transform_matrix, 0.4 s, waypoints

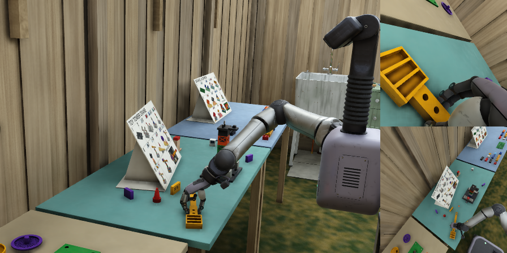R 517 -72 14, 0 0 -100, 94 33 0, 24, tips 13 20 105, 20 57 105, 5 57 106, -9 34 55. Base. Camera 111 1232 651, 30 -92 -25, -95 -32 4
matrix: -0.330 0.944 0.003 0.517 0.944 0.330 0.002 -0.072 0.001 0.004 -1.000 0.014; gripper: 0.024; thumb: 0.013 0.020 0.105; index: 0.020 0.057 0.105; middle: 0.005 0.057 0.106; ring: -0.009 0.034 0.055
base: 0.000 0.000 0.000

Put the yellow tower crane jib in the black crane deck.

matrix: -0.330 0.944 0.003 0.517 0.944 0.330 0.002 -0.072 0.001 0.003 -1.000 0.014; gripper: 0.006; thumb: 0.014 0.040 0.098; index: 0.019 0.048 0.103; middle: 0.005 0.048 0.102; ring: -0.009 0.034 0.052
